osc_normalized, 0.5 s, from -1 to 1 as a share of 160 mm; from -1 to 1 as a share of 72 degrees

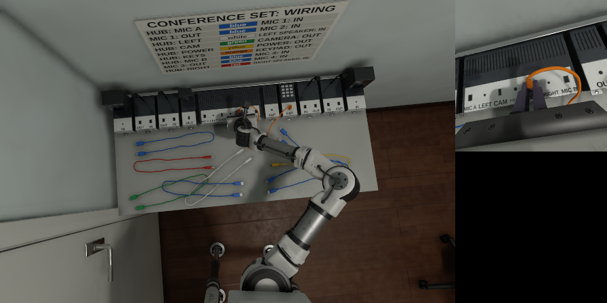R 817 76 54, 58 8 -81, 14 -99 0, 9. Base. Camera 489 109 1319, 13 1 -99, 4 -100 0

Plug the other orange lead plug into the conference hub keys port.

[-0.001, -0.006, -0.030, 0.001, -0.009, 0.002, 1.00, 0.000, 0.000, 0.000]
